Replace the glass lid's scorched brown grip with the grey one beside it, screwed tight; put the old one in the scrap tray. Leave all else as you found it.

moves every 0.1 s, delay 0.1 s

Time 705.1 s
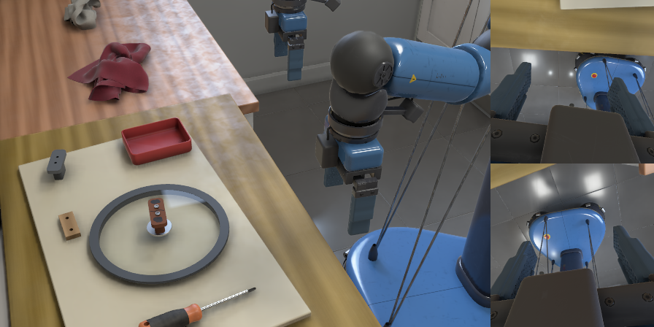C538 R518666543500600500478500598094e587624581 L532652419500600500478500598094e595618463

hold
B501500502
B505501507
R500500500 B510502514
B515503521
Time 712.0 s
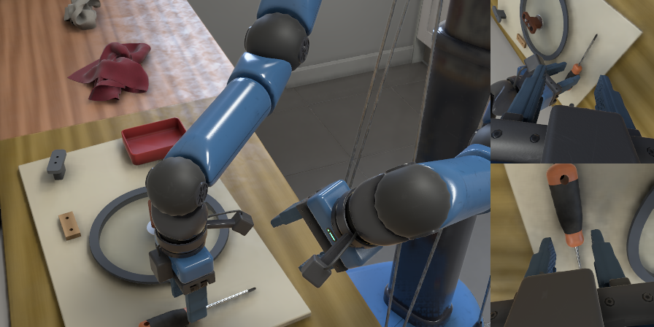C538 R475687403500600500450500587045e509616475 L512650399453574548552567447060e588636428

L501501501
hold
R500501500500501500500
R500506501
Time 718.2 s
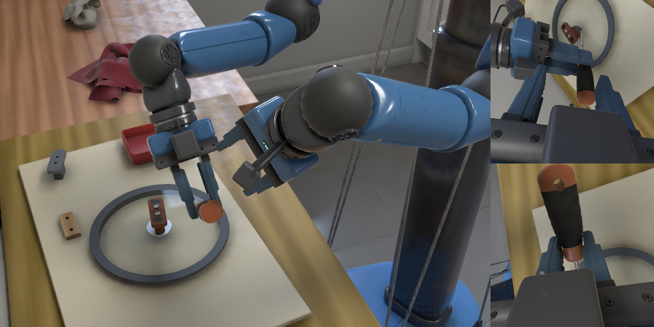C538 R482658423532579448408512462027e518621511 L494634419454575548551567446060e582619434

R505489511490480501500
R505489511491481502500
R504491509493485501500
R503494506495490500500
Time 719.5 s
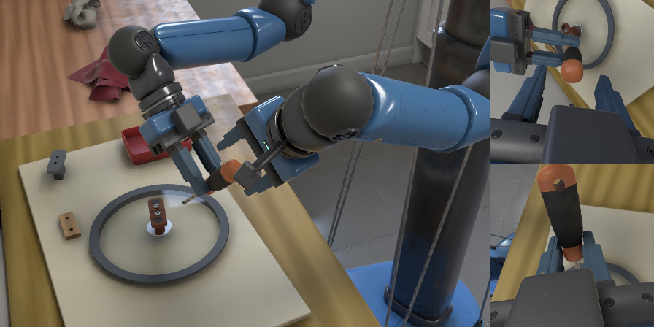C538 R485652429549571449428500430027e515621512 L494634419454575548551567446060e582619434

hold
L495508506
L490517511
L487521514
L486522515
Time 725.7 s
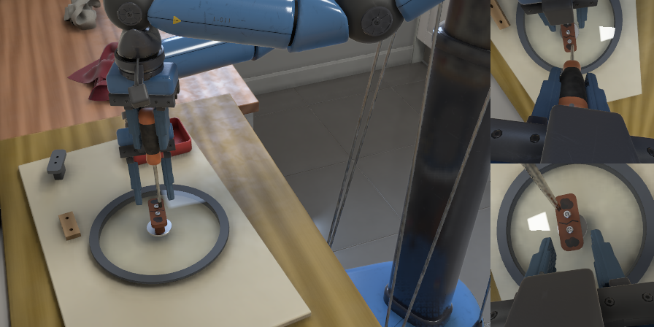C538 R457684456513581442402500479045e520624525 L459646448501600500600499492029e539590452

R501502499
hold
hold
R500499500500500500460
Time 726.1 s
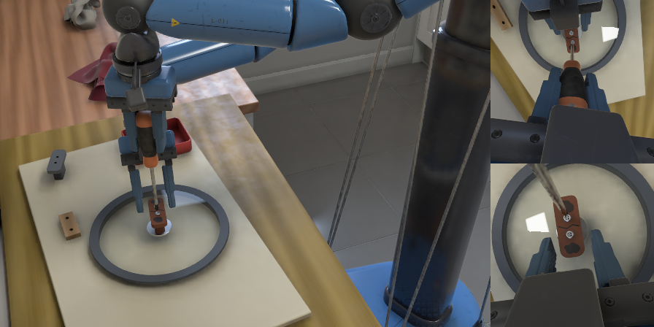C538 R457686455513581443403499478045e520624524 L459647448500600500600500491029e539589452

R500499500500500500460
R501500500500500500460 L500499500
hold
R501499501500500500460
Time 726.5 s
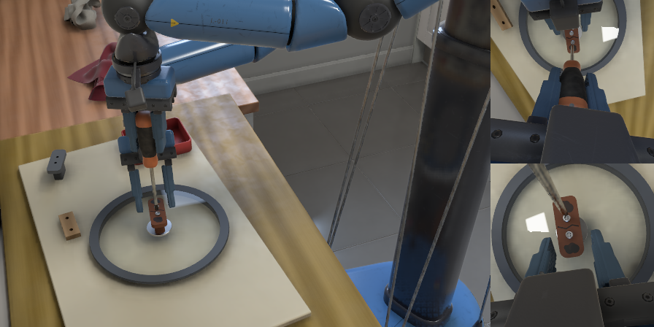C538 R457686455513581443403499478041e520624524 L459647448500600500600500491029e539589452

R500499501
hold
R500499500
hold
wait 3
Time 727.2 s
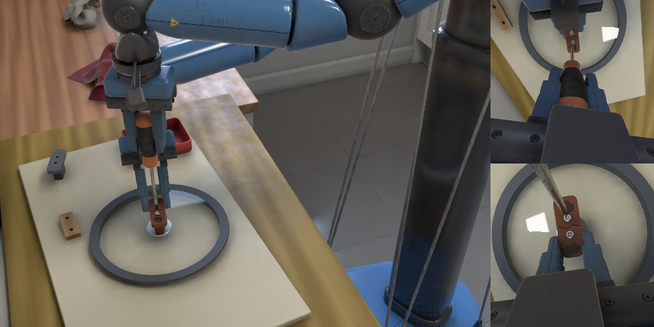C538 R457686455513581443403500478026e520624524 L459647448500600500600500491029e539589452

hold
hold
R500498500
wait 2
L500501501
R500498500 L500503501
L500504500
L501503500
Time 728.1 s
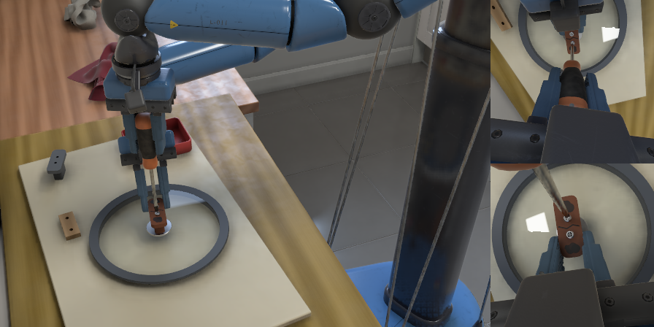C538 R457686455513581443403500478026e520624524 L459648448500600500600500491029e539589452

L501504500
L501506500500497499500
L501506500500479500500
L501505500500459500500
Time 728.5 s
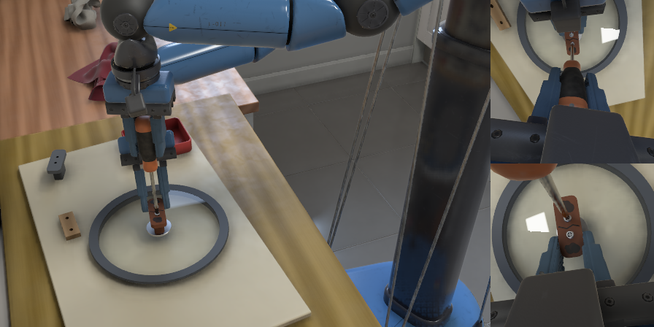C538 R457686455513581443403499478026e520624524 L458649448501600500600499497029e538588452

L501505500500450500500
L501505500500449500500
L501505500500449501500
L501505500500448501500
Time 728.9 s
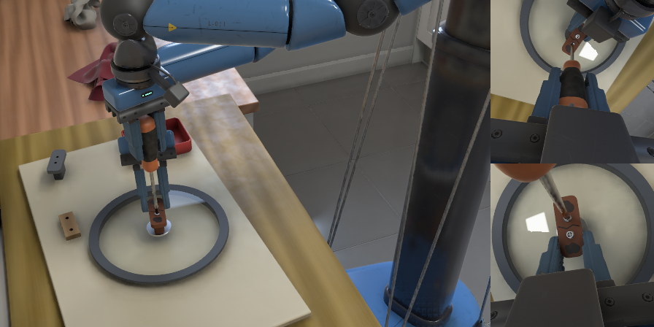C538 R457686455513581443403499478026e520624524 L458649448501600500576499565029e538588452

L501505500500448500500
L501505500500448500500
L501505500500449501500
L501505500500449501500
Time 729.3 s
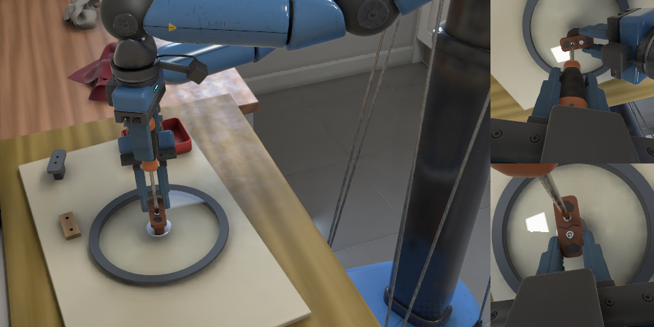C538 R457686455513581443403499478026e520624524 L458649448500600500508500600029e538588452

L501505500500448501500
L501505500500448501500
L501505500500449501500
L501505500500449500500
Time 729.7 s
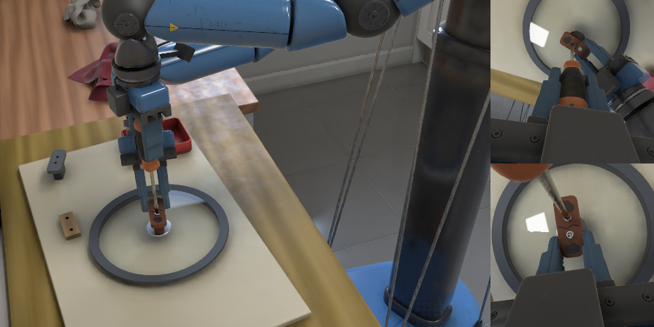C538 R457686455513581443403499478026e520624524 L458649448500600500436500577029e538589452

L501505500500448500500
L501505500500448501500
L501505500500449501500
L501505500500449501500
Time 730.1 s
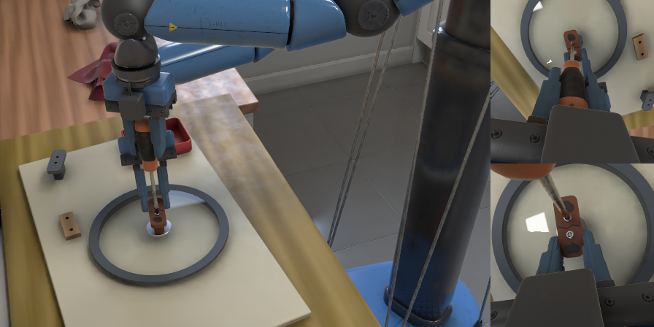C538 R457686455513581443403499478026e520624524 L458649448500600500401500510029e538588452

L501505500500448501500
L501505500500448500500
L501505500500448500500
L501505500500449501500
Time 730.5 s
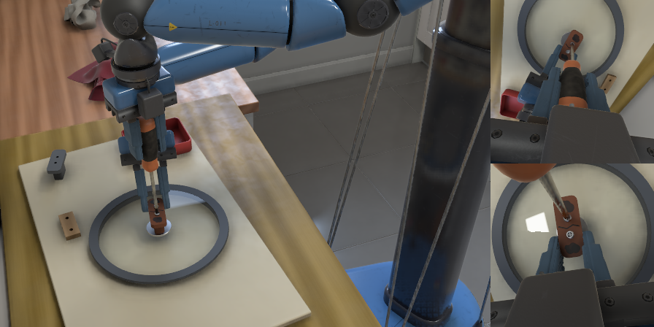C538 R457686455513581443403499478026e520624524 L458649448500600500422500438029e538588452

L502505500500449501500
L501504500500452500500
L501499500500470500500
L501495500500492500500
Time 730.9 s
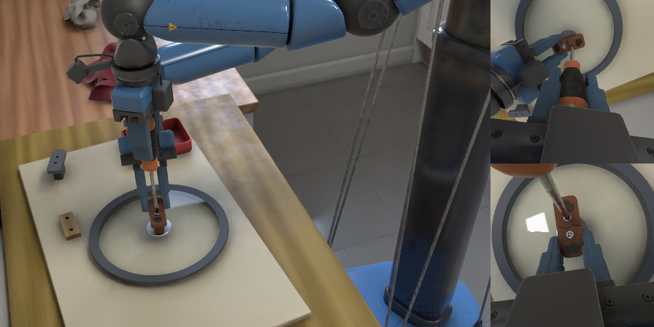C538 R457686455513581443403499478026e520624524 L458649448501600500481500402029e538588452

L501494500500519500500
L501496500500541500500
L501498501500550501500
L501499501500551501500
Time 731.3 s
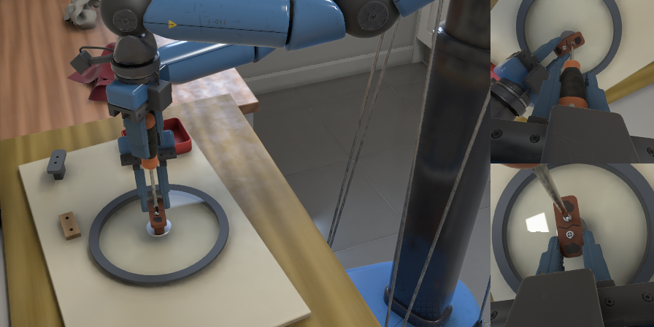C538 R457686455513581443403499478026e520624524 L458647448500600500446500416029e538589452

L501499500500552500500
L500499500500552500500
L500499500500551500500
L501499500500551500500
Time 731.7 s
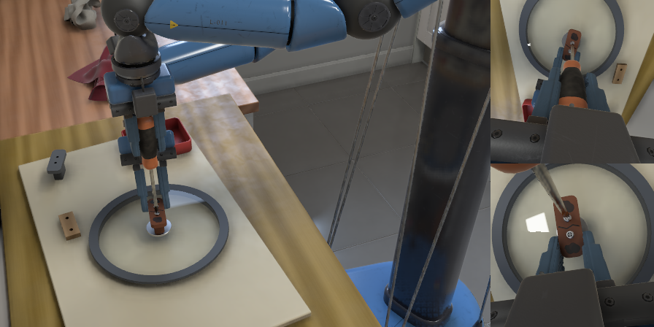C538 R457686455513581443403499478026e520624524 L458648448500600500402500478029e539589452

L501498500500552500500
L501499501500552500500
L501499501500551500500
L501499500500551500500
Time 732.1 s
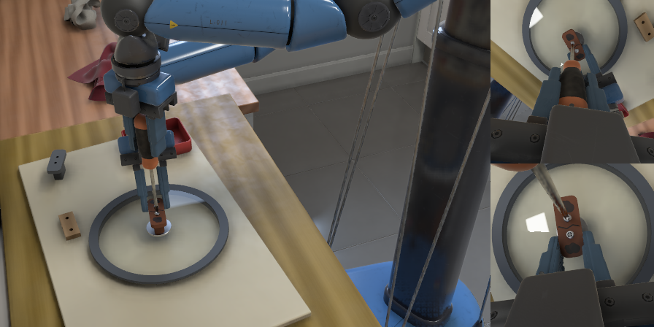C538 R457686455513581443403499478026e520624524 L458647448500600500416500553029e539589452

L501499500500552500500
L501499500500552500500
L500499501500551501500
L500499501500551501500
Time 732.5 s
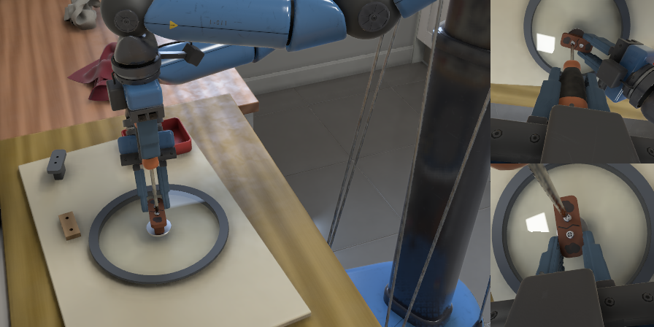C538 R457686455513581443403500478026e520624524 L459647448500600500478500598029e539589452

L501499500500552500500
L501499500500552500500
L501499500500552500500
L501499500499552500500
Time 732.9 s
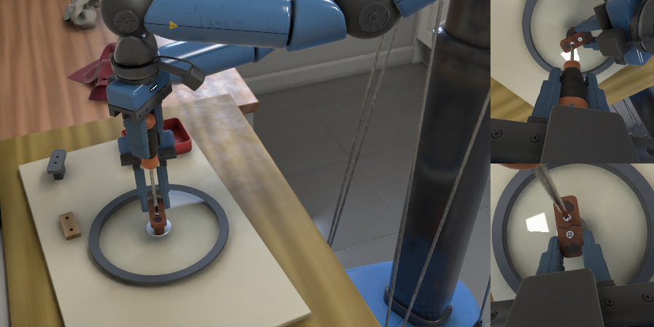C538 R457686455513581443403500478026e520624524 L458648448500600501554499584029e539589451

L501498500499551500500
L501499501500551500500
L501499501500552500500
L501499500500548500500
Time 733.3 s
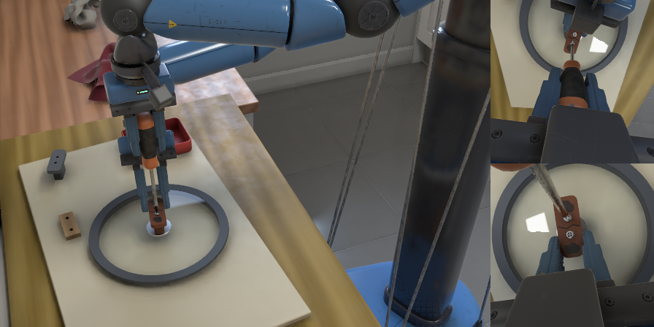C538 R457686455513581443403500478026e520624524 L459647448501600500598499522029e538589452

L501499500500530500500
hold
hold
hold
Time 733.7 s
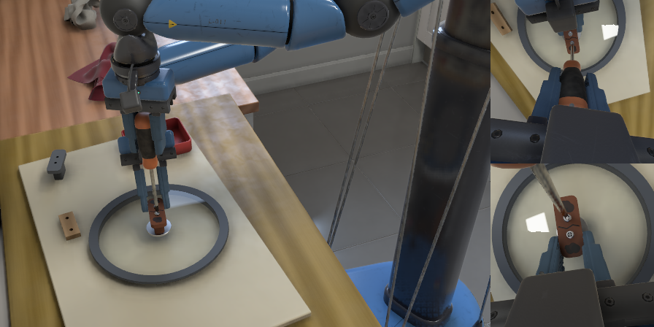C538 R457686455513581443403500478026e520624524 L459647448501600500599499486029e538589452

L500501500
L500503500501500501500
L500504500
L501504500500497500500
L500502500500479500500
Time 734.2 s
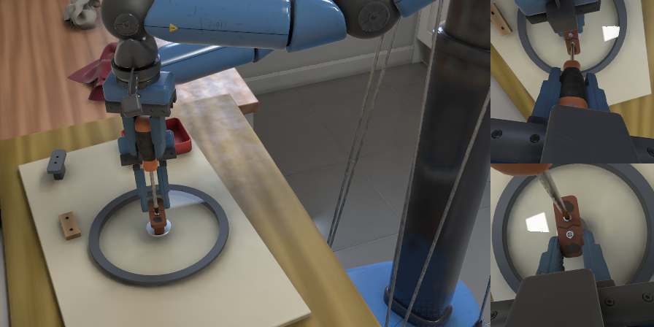C538 R457686455513581443403499478026e520624524 L458649448500600501599500486029e538589451

L500502500500459500500
L500502500500450500500
L501502500500448501500
L501502500500447501500
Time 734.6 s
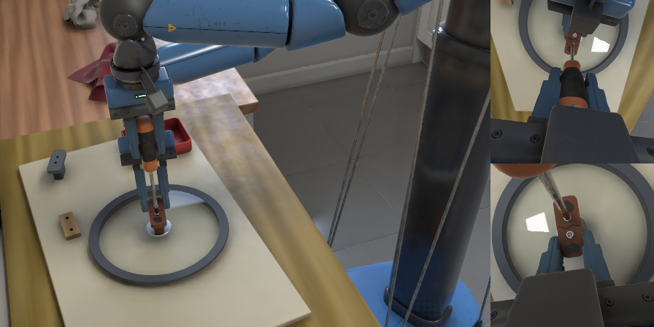C538 R457686455513581443403499478026e520624524 L458649448501600501593499536029e538588451

L500502500500447500500
L500502500500448500500
L500502501499448501500
L500502500499448501500
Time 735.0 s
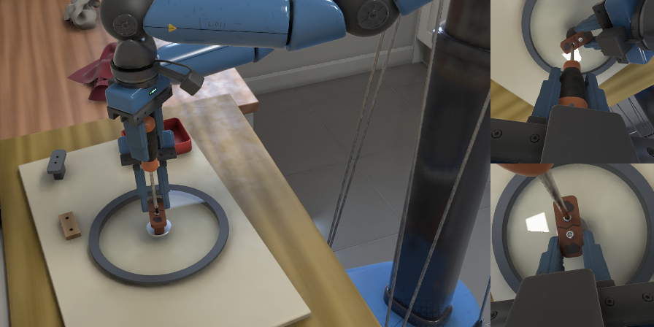C538 R457686455513581443403499478026e520624524 L458649448500600501541499591029e538588451

L500502500500448501500
L500502499500447501500
L500502500500447501500
L500502500500448501500
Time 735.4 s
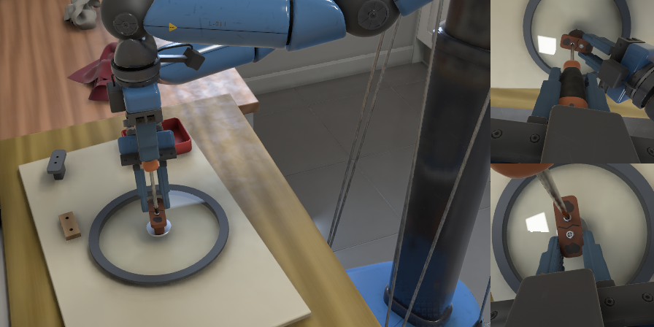C538 R457686455513581443403499478026e520624524 L458649448500600500464500593029e538588452

L500502500499448501500
L500502500499448501500
L501502500500448501500
L501502499500448501500
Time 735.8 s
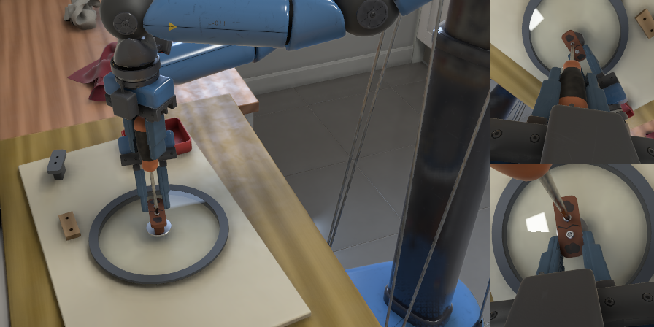C538 R457686455513581443403499478026e520624524 L458649448500600500409501541029e538588452

L501502499500447501500
L500502500500447500500
L500502500499448500500
L501502500499448500500
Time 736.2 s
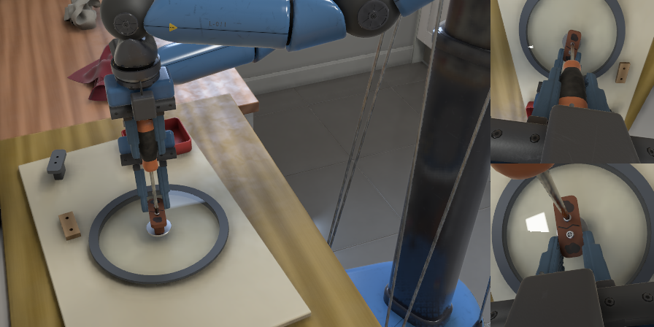C538 R457686455513581443403499478026e520624524 L458649448501600500407501464029e538588452

L501502500500447501500
L501502500500447501500
L501501500500451500500
L501498500500470500500
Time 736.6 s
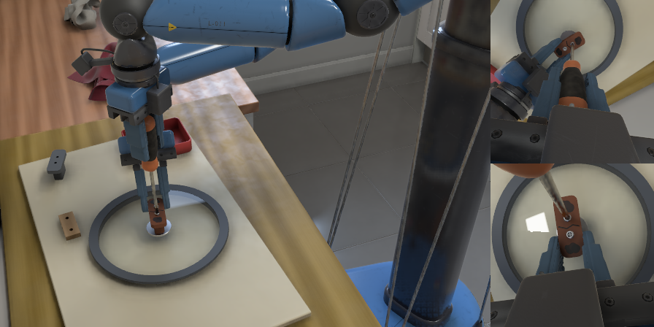C538 R457686455513581443403499478026e520624524 L458649448501600500459500409029e538588452

L501494500500493500500
L500494500499520500500
L500497500499541500500
L501499501500550500500
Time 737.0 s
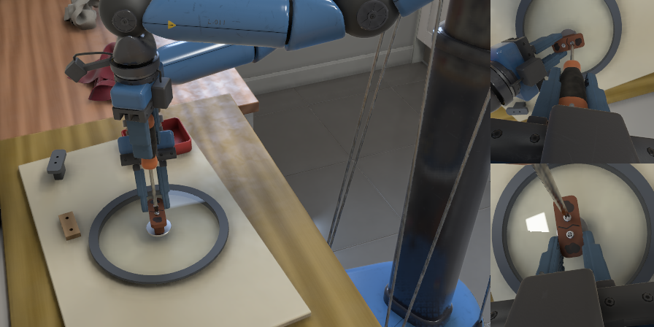C538 R457686455513581443403499478026e520624524 L458647448501600500471500404029e538588452

L501498501501551500500
L501499500500551500500
L501499500500551500500
L501499500500552500500
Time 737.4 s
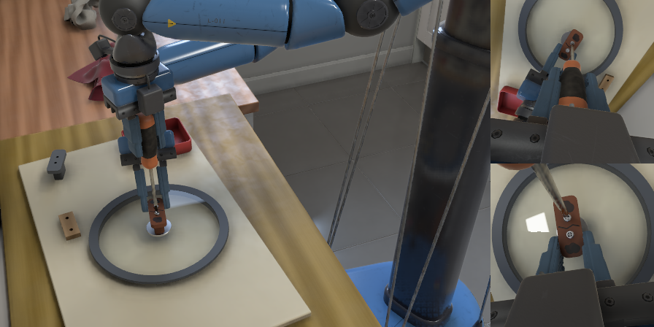C538 R457686455513581443403500478026e520624524 L458647448500600500413500451029e538588452

L501499500500552500500
L501499500500551500500
L500499500500551500500
L500499500500552500500
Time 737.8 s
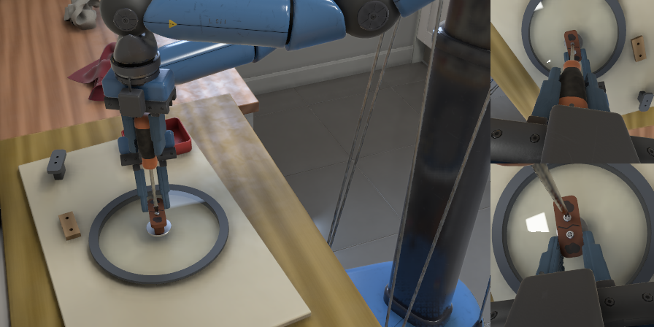C538 R457686455513581443403500478026e520624524 L458647448500600499404500527029e538589452

L501499500500552500500
L501499501500552500500
L501499501500552500500
L501498501500551500500
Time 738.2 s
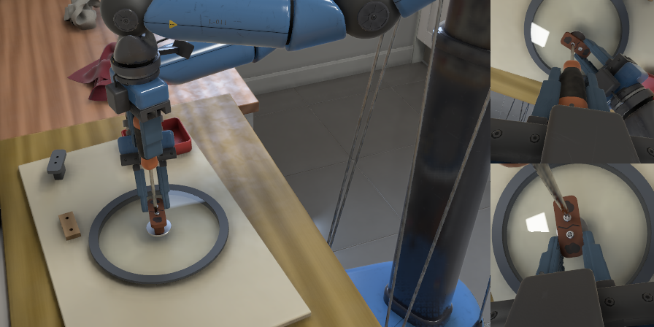C538 R457686455513581443403500478026e520624524 L458647448500600500451500587029e538589452

L501499500500551500500
L500499500500552500500
L500499500500552500500
L501498500500552500500
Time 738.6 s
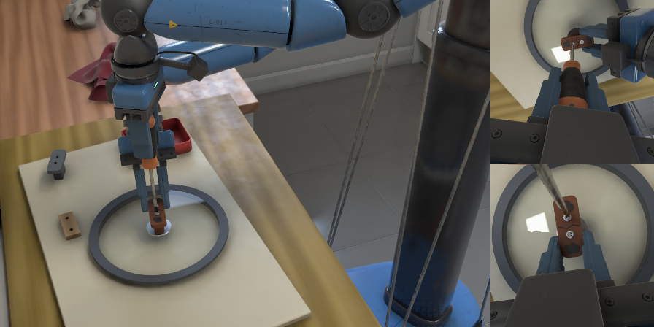C538 R457686455513581443403500478026e520624524 L458647448500600500527500596029e538589452

L501499500500551500500
L501499501500551500500
L501499501500552500500
L501499501500552500500
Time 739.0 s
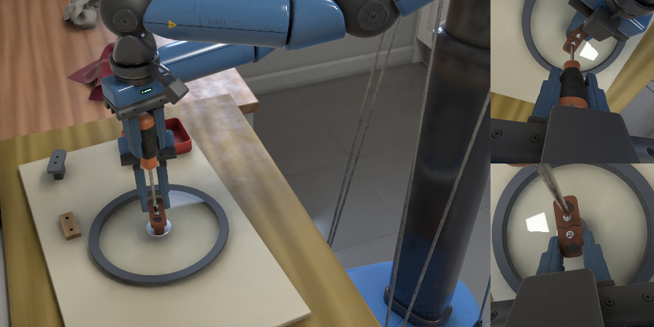C538 R457686455513581443403500478026e520624524 L458647448500600500587500549029e538588452

L501499500500548501500
L501499500500530501500
hold
L500498500500502500500
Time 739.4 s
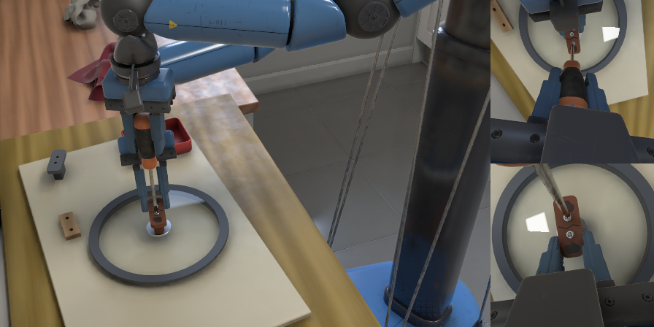C538 R457686455513581443403500478026e520624524 L458647448500600500599500487029e539589452

hold
hold
L502501501
L502503501
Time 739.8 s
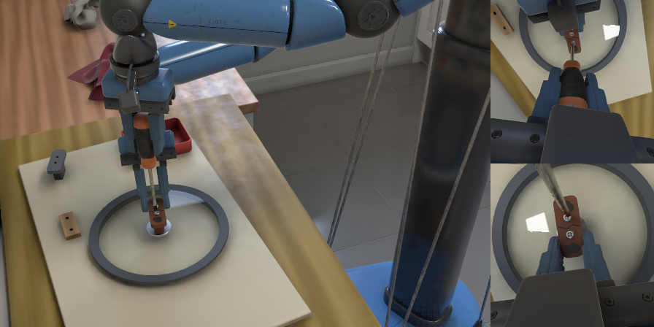C538 R457686455513581443403500478026e520624524 L458647448500600501599500485029e538589451

L501504500
L501503500500496500500
L500502500500478500500
L500502500500459500500
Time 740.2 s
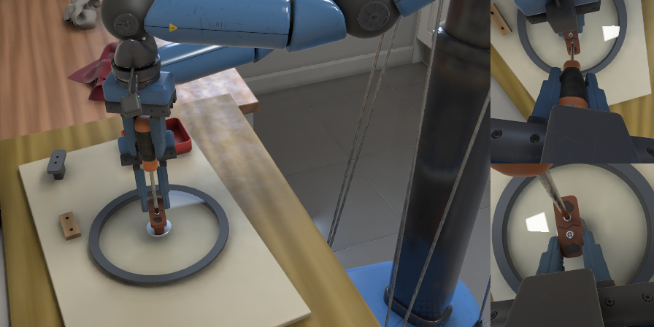C538 R457686455513581443403499478026e520624524 L458649448500600501599500487029e538589451

L501502500500450500500
L501502500500448501500
L501502500500448501500
L500502500500448500500
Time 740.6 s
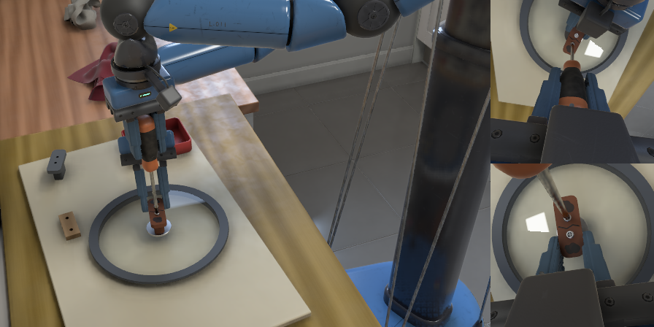C538 R457686455513581443403499478026e520624524 L458649448500600501585500553029e538589451

L500502500500447500500
L500502500500447501500
L501502500500448501500
L500502500500448501500
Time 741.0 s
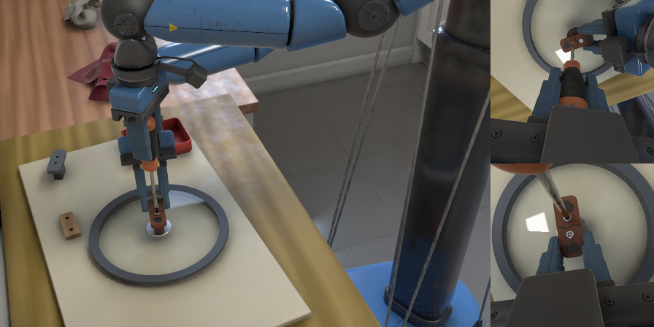C538 R457686455513581443403499478026e520624524 L458649448500600501522499598029e538589451

L500502500500448501500
L500502500500448500500
L500502500500447500500
L500502500499447501500
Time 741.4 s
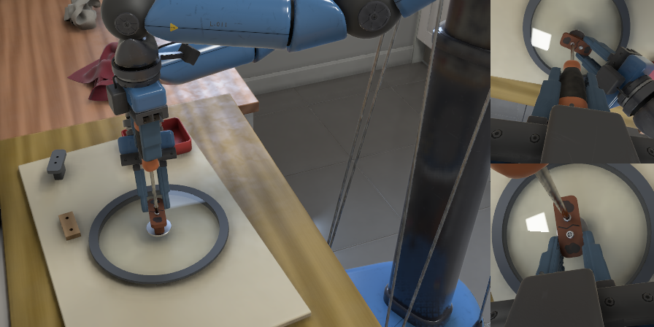C538 R457686455513581443403499478026e520624524 L458649448500600500447500585029e538589452

L501502500499448501500
L501502499500448501500
L501502499500448501500
L500502500499448500500
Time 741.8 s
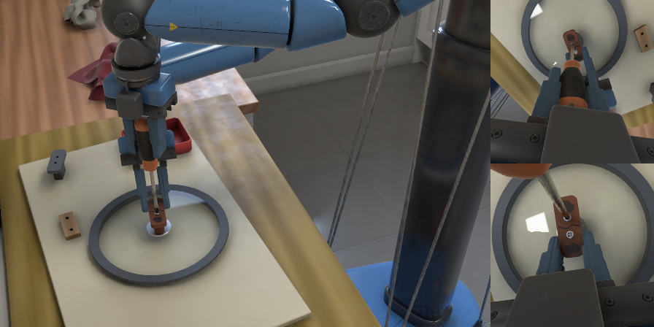C538 R457686455513581443403499478026e520624524 L458649448500600500402500522029e538589452

L500502500499447500500
L501502499499447500500
L501502499500448501500
L501502499499448501500
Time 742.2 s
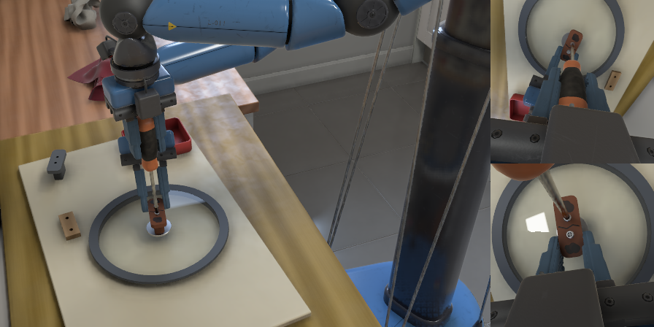C538 R457686455513581443402499478026e520624524 L458648448501600500416500446029e538588452

L501502500499448500500
L501501500499451500500
L501497500500469500500
L501494500500493500500
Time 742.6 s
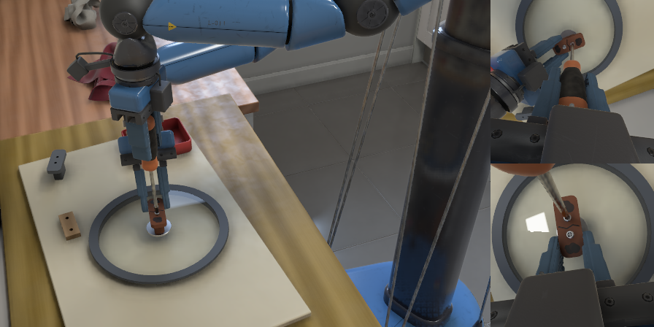C538 R457686455513581443402499478026e520624524 L458648448501600500477500403029e538588452

L501494500500520500500
L501496500500541500500
L501498500500550500500
L500499500500551501500
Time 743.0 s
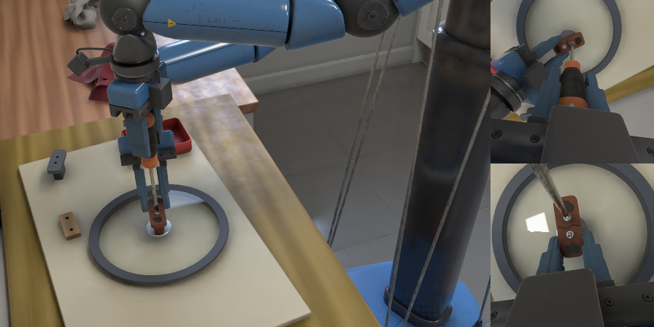C538 R457686455513581443403499478026e520624524 L458647448501600500455500411029e538588452

L500500500500551501500
L501499500500551500500
L501498500500552500500
L500499501500552500500
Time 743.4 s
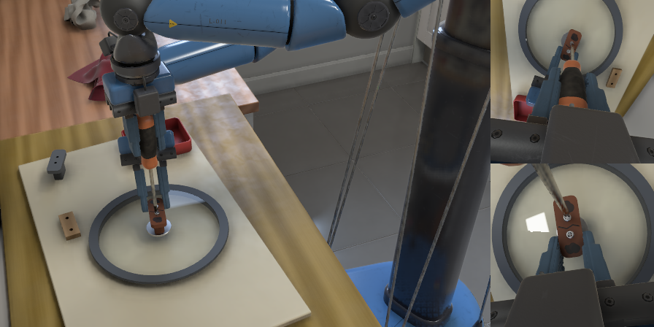C538 R457686455513581443403500478026e520624524 L458647448500600500405500468029e538589452

L500499501500551500500
L500498501500552500500
L501499500500552500500
L501499500500551500500
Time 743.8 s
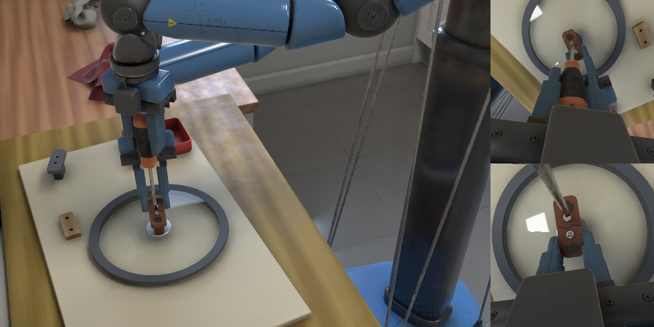C538 R457686455513581443403500478026e520624524 L458647448500600500411500545029e538588452

L501499500500551500500
L501499500500552500500
L501499500500552501500
L501499501500551501500
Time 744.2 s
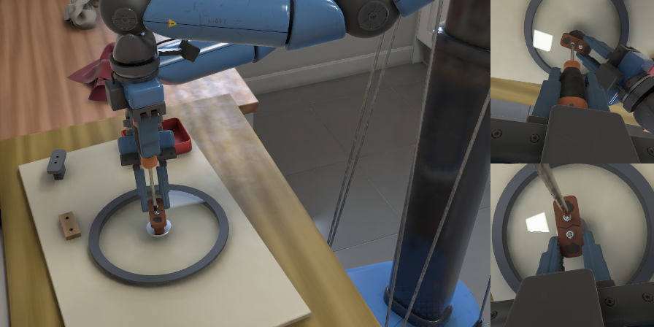C538 R457686455513581443403500478026e520624524 L458647448500600500468500595029e538589452

L501499501500551500500
L500499500500552500500
L500499500500552500500
L501499500500552500500
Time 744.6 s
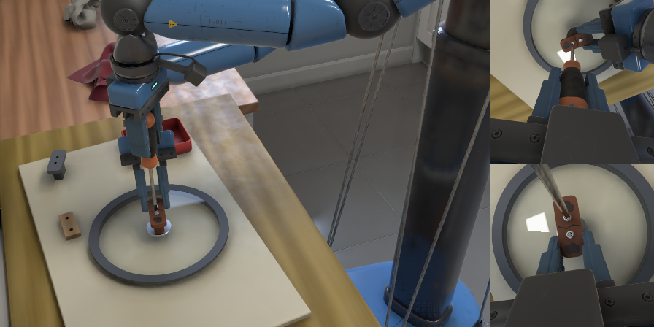C538 R457686455513581443403500478026e520624524 L458647448500600501544499590029e538589451

L501499501499552500500
L501499500500551500500
L501499500500551500500
L501499500500548501500
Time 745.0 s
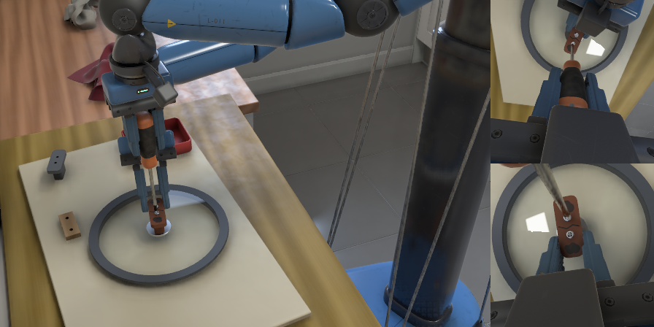C538 R457686455513581443403500478026e520624524 L458647448501600501595499532029e538588451

L501499501500530501500
L501499501500511500500
hold
hold
